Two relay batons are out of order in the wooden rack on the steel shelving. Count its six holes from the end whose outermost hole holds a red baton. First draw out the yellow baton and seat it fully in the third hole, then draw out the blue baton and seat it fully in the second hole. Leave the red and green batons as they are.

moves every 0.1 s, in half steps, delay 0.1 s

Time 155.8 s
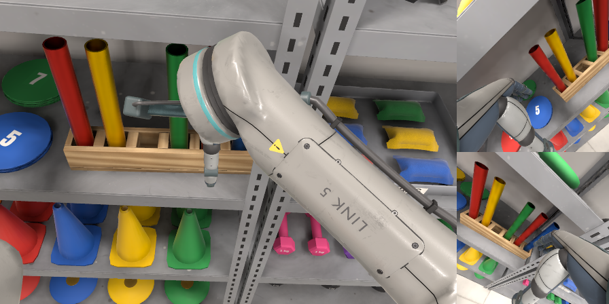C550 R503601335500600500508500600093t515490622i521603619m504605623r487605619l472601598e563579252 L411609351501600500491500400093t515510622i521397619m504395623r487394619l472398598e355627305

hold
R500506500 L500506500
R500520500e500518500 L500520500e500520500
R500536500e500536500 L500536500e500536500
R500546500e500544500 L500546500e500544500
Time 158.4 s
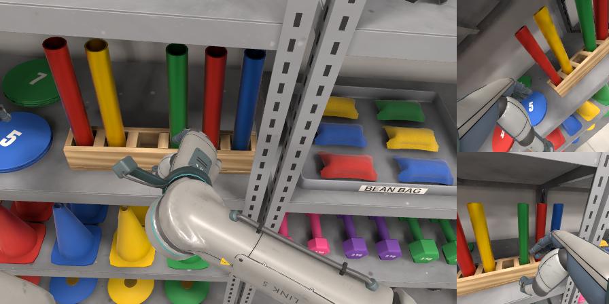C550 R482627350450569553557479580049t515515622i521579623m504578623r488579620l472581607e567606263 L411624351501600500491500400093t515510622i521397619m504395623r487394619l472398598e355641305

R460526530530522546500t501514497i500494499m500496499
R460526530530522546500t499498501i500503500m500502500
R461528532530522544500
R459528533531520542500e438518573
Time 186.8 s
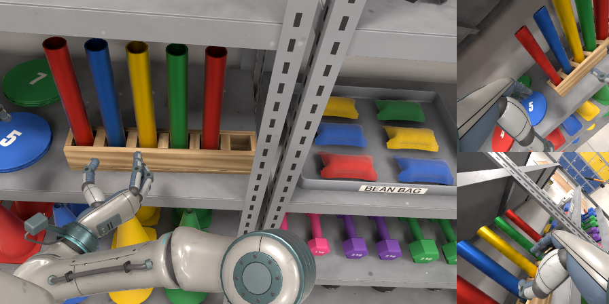C550 R461638352479501598598497521060t515510622i521585623m504585623r487586620l473586605e520603291 L411625351501600500491500400093t515510622i521397619m504395623r487394619l472398598e355641305

done
